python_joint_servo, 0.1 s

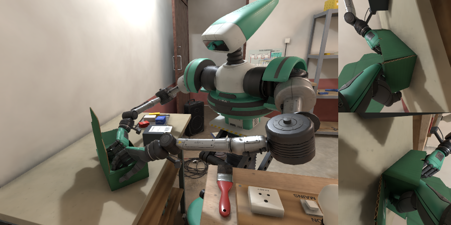R joints 22 63 -23 108 75 -34 -93, 574 -284 21, 81 -15 -57, 4 98 -19, 0, tips 16 43 122, 16 55 125, 3 50 125, -12 47 120, -28 49 109. L joints 85 27 -96 94 23 -24 -10, 605 -80 51, 83 -10 -55, 12 99 0, 33, tips 15 -25 124, 21 -76 126, 4 -69 125, -13 -69 121, -27 -71 110. Torso joints 191. Base. Camera 781 479 456, -56 -77 -31, -80 60 -6
right.servo_j([0.379, 1.104, -0.408, 1.877, 1.306, -0.595, -1.617])
right.gripper.move(0.000)
right.move_thumb(0.016, 0.043, 0.122)
right.move_index(0.016, 0.055, 0.125)
right.move_middle(0.003, 0.050, 0.125)
right.move_ring(-0.012, 0.047, 0.120)
right.move_little(-0.028, 0.049, 0.109)
left.servo_j([1.485, 0.480, -1.678, 1.648, 0.407, -0.416, -0.183])
left.gripper.move(0.033)
left.move_thumb(0.015, -0.025, 0.124)
left.move_index(0.021, -0.076, 0.126)
left.move_middle(0.004, -0.069, 0.125)
left.move_ring(-0.013, -0.069, 0.121)
left.move_little(-0.027, -0.071, 0.110)
torso.move(0.191)
base.move(0.000, 0.000, 0.000)

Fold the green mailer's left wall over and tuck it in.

right.servo_j([0.373, 1.089, -0.419, 1.856, 1.318, -0.579, -1.654])
right.move_thumb(0.019, 0.072, 0.107)
right.move_index(0.020, 0.036, 0.117)
right.move_middle(0.005, 0.040, 0.120)
left.servo_j([1.485, 0.474, -1.681, 1.636, 0.410, -0.411, -0.185])
left.gripper.move(0.031)
left.move_index(0.021, -0.072, 0.125)
left.move_little(-0.027, -0.072, 0.110)
